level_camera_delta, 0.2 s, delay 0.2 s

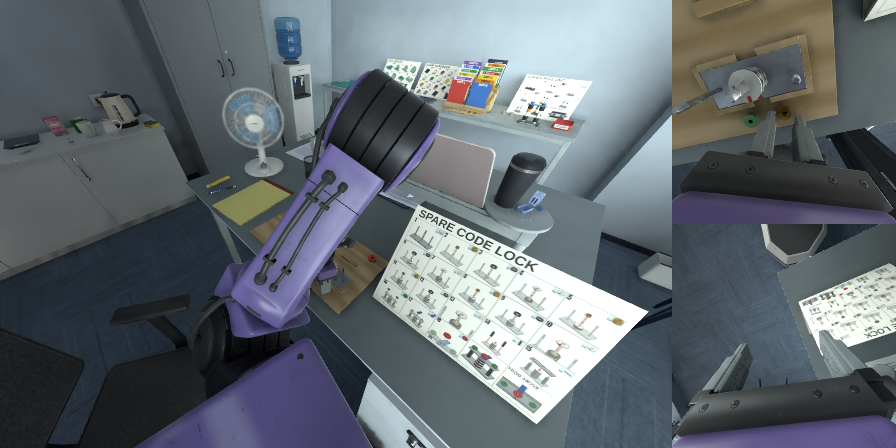R 433 165 9, 0 100 0, -56 0 83, 94. L -37 585 386, 0 100 0, 36 0 -93, 25. Base. Head 56 42. Camera 627, 0 67 74, 100 0 0

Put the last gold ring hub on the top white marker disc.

R500500501 L500518500500500500500 B500500500
